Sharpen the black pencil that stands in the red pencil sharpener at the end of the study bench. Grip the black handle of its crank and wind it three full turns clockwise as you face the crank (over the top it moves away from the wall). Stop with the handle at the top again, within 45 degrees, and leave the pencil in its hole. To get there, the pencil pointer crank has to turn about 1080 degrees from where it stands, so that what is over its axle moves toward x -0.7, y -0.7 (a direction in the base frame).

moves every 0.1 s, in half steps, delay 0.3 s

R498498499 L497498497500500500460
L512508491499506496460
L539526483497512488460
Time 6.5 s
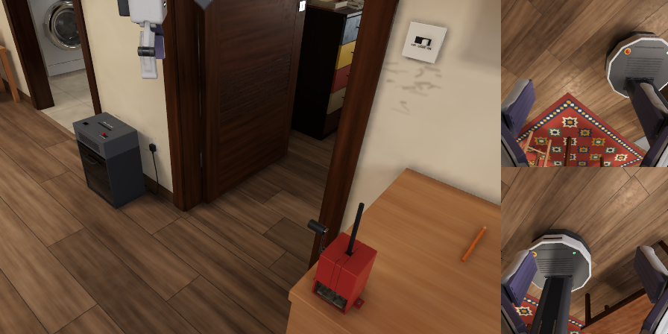C533 R526596238500600500507500400096e457503233 L459559417500600500507500400096e382483417

L563542473494520481465
L580554465492526475500
L588558463492528473500
L587560461491528471500
L587558461491530469500
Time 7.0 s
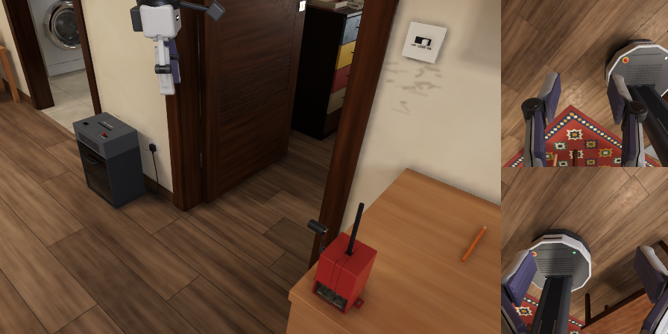C533 R526596238500600500507500400096e457504233 L468565414508600496497497400050e388483415

L587560461491530469500
L587558461491528471500
L587560459491528471500
L587560459491530469500
L587560459491530469500
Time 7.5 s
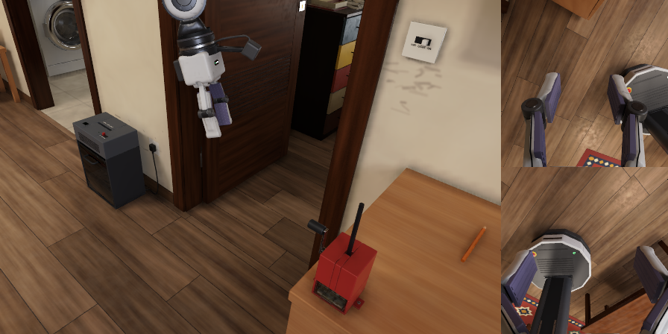C533 R526596238500600500507500400096e457503233 L491582404528595484470493405050e406487409

L585560460491528471500
L584560456489528472500
L574554458491526471500
L559544462492522475500
L537528473494514483500
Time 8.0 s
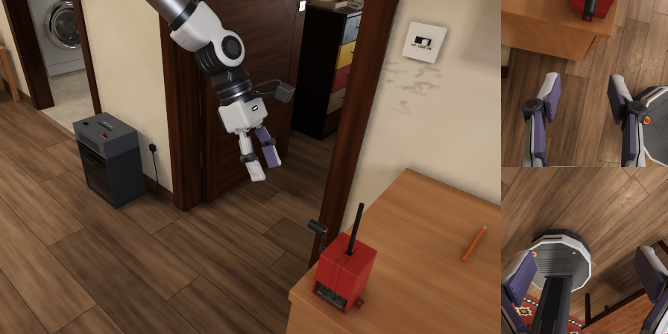C533 R526596238500600500507500400096e457503233 L513598394542585468446496416050e428499401

L515510486
hold
hold
hold
hold
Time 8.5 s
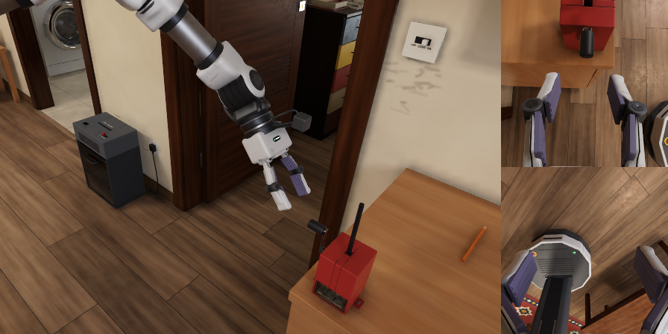C533 R526596238500600500507500400096e457503233 L525606388548577458435500424050e440512395

hold
L497496497
L495496497
hold
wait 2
L516516482
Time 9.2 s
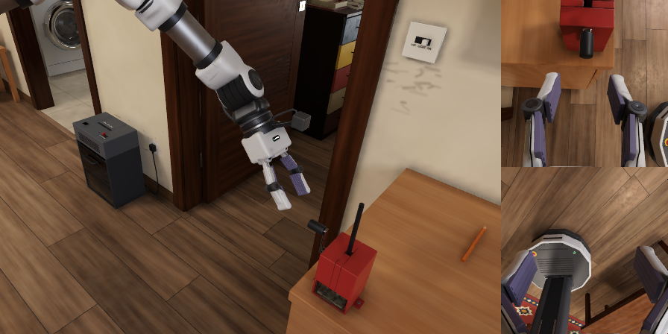C533 R526596238500600500507500400096e457503233 L524606387549577458435500424050e440511395

L535532465500502500500
L541538457
L535530463
L522520472
L514512482501500498500
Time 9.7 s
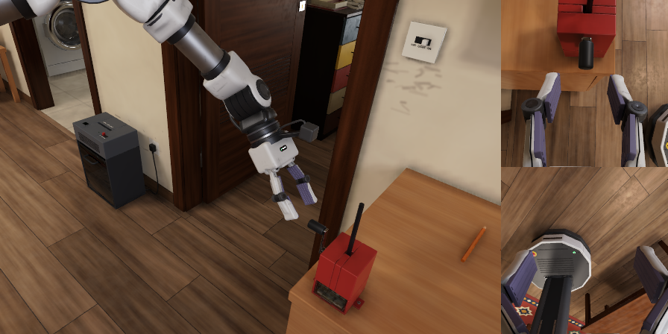C533 R526596238500600500507500400096e457503233 L529610383548577458434500425050e444515392

L506506490
hold
L498498499
L498498499500500500460
L498498499500500500460
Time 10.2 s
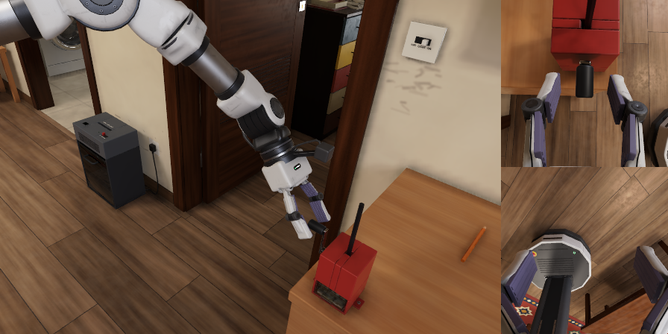C533 R526596238500600500507500400096e457503233 L534615378548577458434500425050e449522386

L498498499500500500460
L496496499500500500470
hold
hold
hold
hold
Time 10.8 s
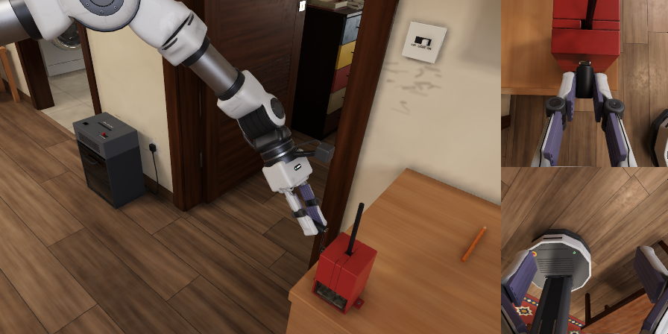C533 R526596238500600500507500400096e457503233 L534615379548577458434500425017e449522386

L473510473
L453528449
L448560444
L465586463
L489598488
L509594514
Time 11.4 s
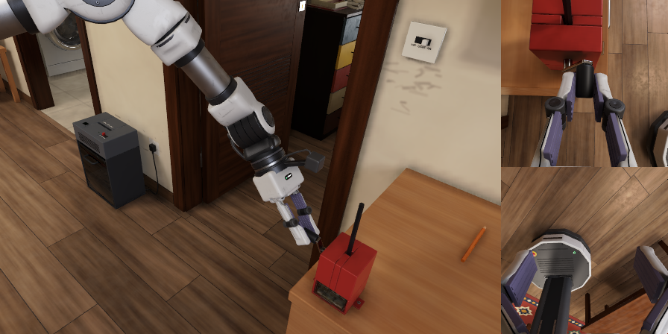C533 R526596238500600500507500400096e457503233 L529618373550576459435502424018e449519384

L529574538
L544548556
L552508564
L551468562
L540430548
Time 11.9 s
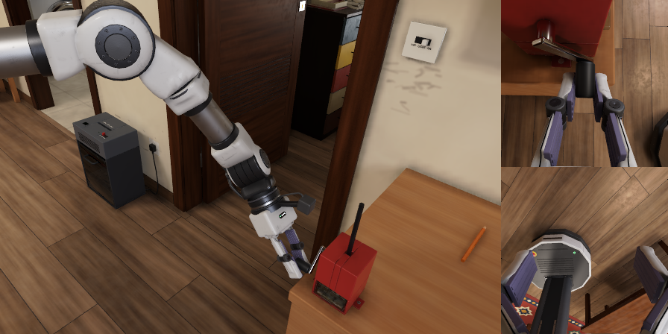C533 R526596238500600500507500400096e457503233 L531640375548577457434500425017e454537383

R495498497 L525406529
L503396503
L481398480
L459416454
L447446439
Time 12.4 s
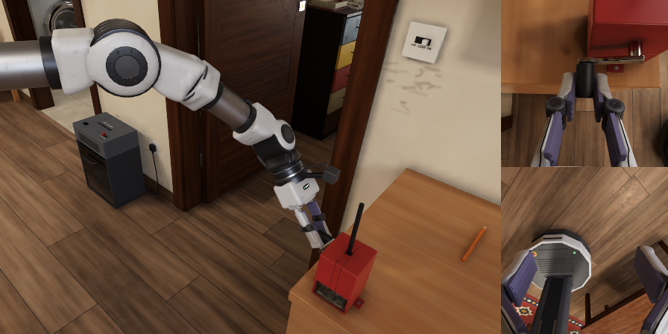C533 R527596238500600500507500400096e457503233 L542629387548577458434500425017e453544386

L441486432
L444524435
L453562447
L467588465
R500500500 L492600492
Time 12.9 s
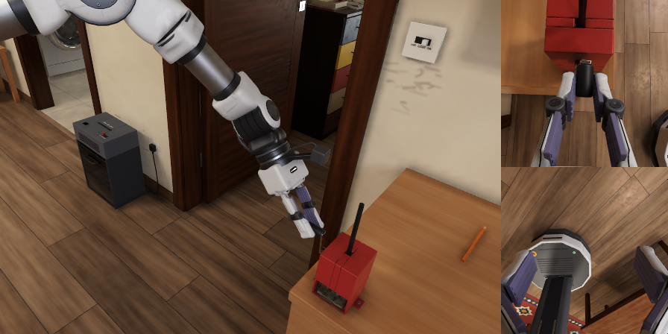C533 R526596238500600500507500400096e457503233 L531616376550577459435502424018e449520385

L511596514
L531574538
L543548552
L551510560
L550472558
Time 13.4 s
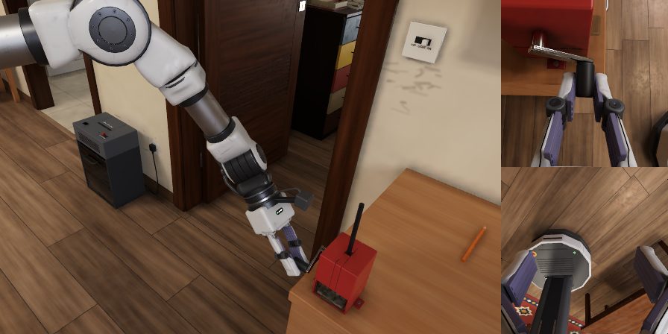C533 R526596238500600500507500400096e457503233 L529637373549576458434500425017e453532382

L542434548
R495496497 L526408531
L503394503
L480398478
L460418454
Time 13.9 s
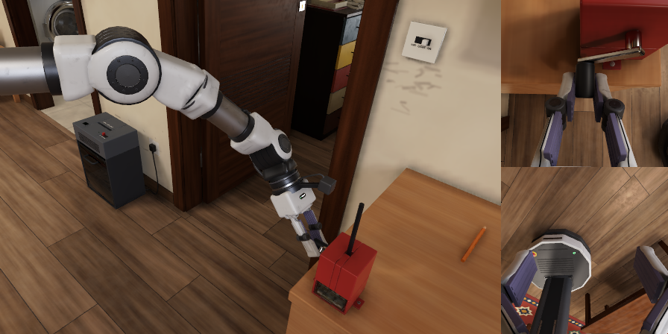C533 R527597238499600500507500400096e457503233 L541634386548577458434500425017e453547386

L447446439
R498500499 L441488432
L441524434
L453562447
R500500498 L469588466
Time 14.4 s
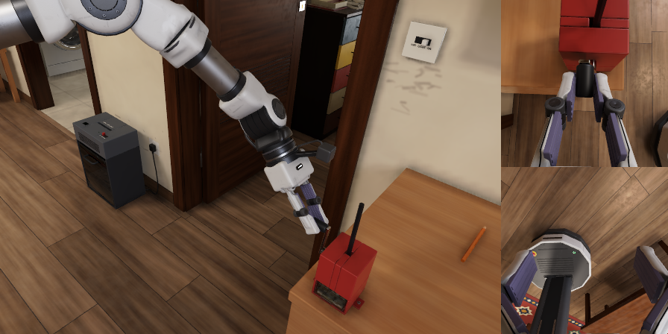C533 R526596238500600500507500400096e457503233 L534615379549577459435502424018e449523386

L492598492
L511596514
L531574538
L545548553
L551508560
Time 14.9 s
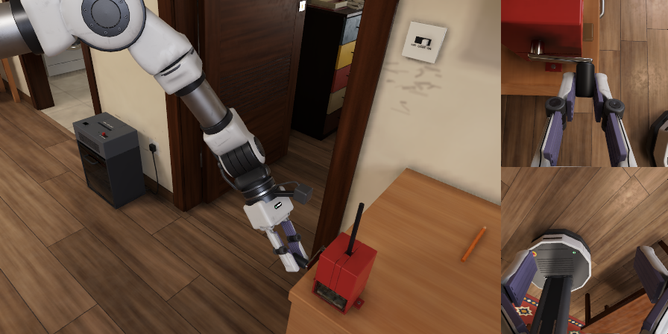C533 R526596238500600500507500400096e457503233 L527633371549576458434501425017e452527382

L550470558
L540430546
L525406529
L503394503
L480396478
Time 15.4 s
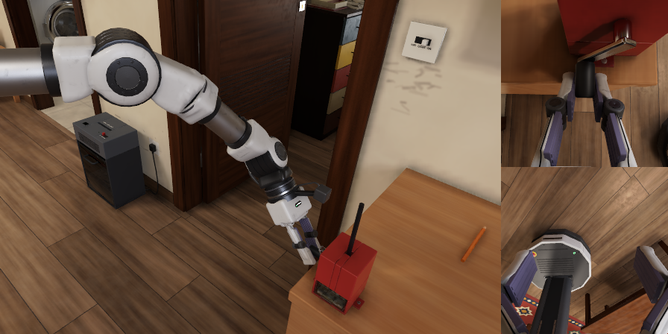C533 R527596238500600500507500400096e457503233 L539638384548577458434500425017e454547385

L460418454
L450446442
L461472458
L481490480
hold
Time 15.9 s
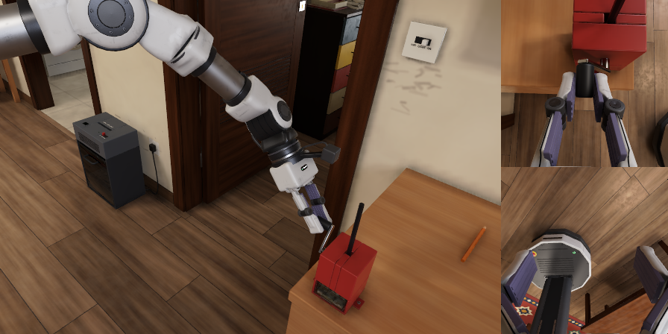C533 R526596238500600500507500400096e457503233 L537617382549577459435501424018e451528386

hold
hold
hold
L495496497500500500519
hold
hold
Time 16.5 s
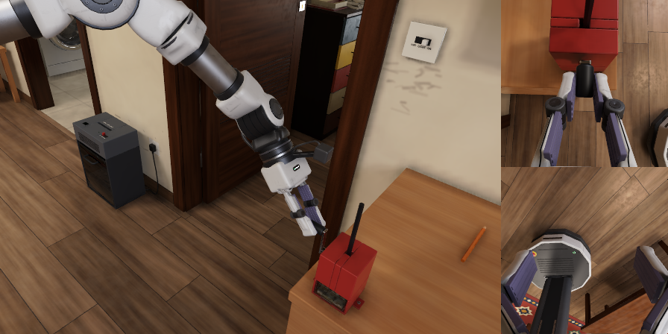C533 R527596238500600500507500400096e457503233 L534615378548577458434500425017e449521386

hold
L489484507500500500540
L474460518500500500540
L456432533500500498540
L444416544500500500525
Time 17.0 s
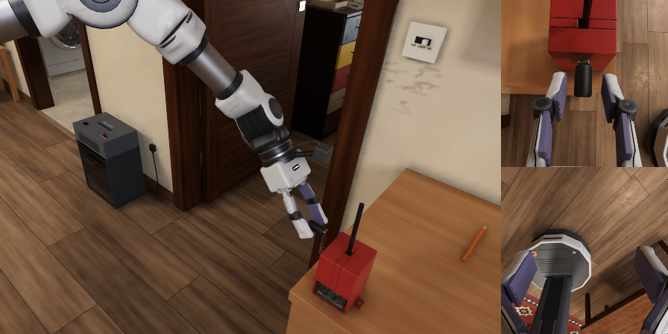C533 R526596238500600500507500400096e457503233 L534615378548577458434500424037e449521386

L443414546
L448422541
L464442529500502500500
L483470514
hold
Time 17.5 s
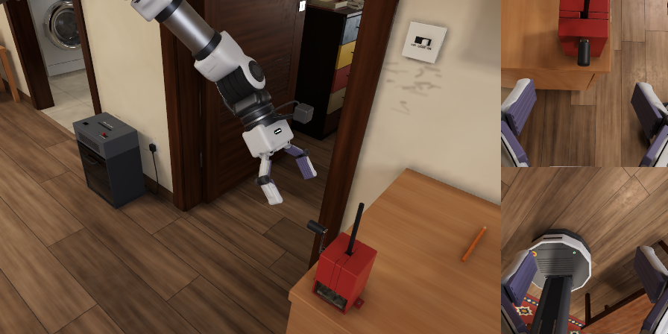C533 R526596238500600500507500400096e457503233 L523599387549576458435500424096e437506395

hold
hold
hold
hold
hold
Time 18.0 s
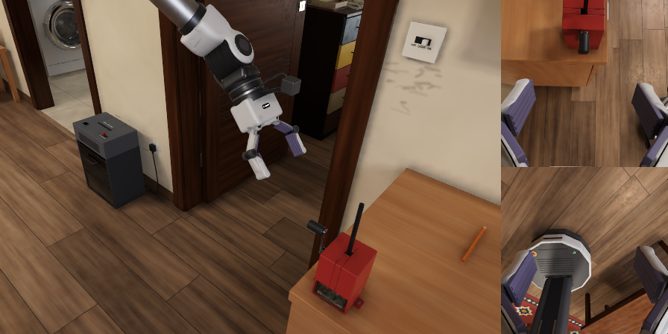C533 R527596238499600500507500400096e457503233 L519592391549576458434500425096e431502400

hold
hold
hold
hold
hold
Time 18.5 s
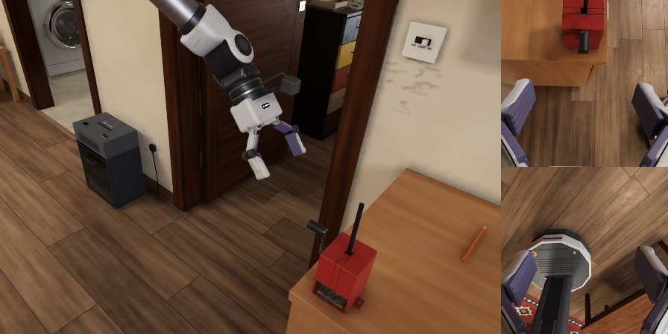C533 R526596238500600500507500400096e457503233 L519592391549576458434500425096e431502400

hold
hold
hold
hold
hold
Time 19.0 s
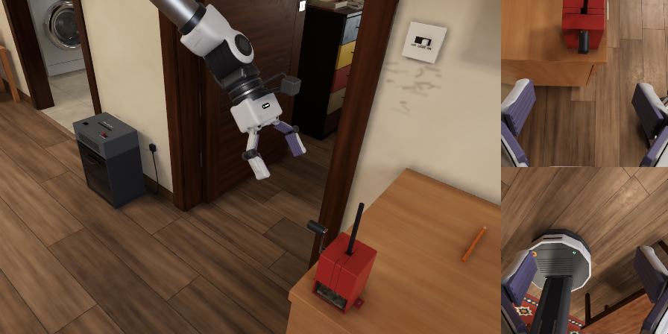C533 R526596238500600500507500400096e457503233 L519592391549576458434500425096e431502400

done
